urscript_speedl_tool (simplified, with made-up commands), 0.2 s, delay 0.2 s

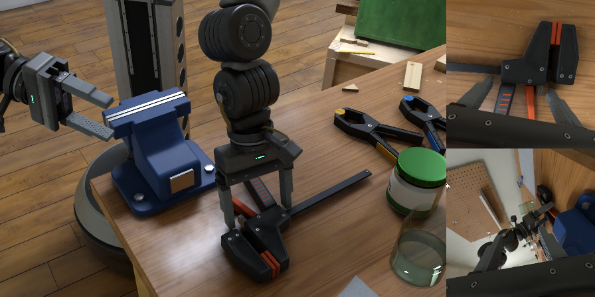R -175 445 580, 90 19 -40, -15 98 14, 60. L 59 600 538, 12 96 -25, -91 0 -42, 92. Camera 620, 0 66 75, 100 0 0

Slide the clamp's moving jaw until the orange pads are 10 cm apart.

right: speedl(in_tool([0.000, 0.000, 0.000, 0.00, 0.00, 0.00]), a=5)
right: rq_move(115)
left: speedl(in_tool([0.000, 0.000, 0.000, -0.01, 0.01, 0.00]), a=5)
left: rq_move(134)
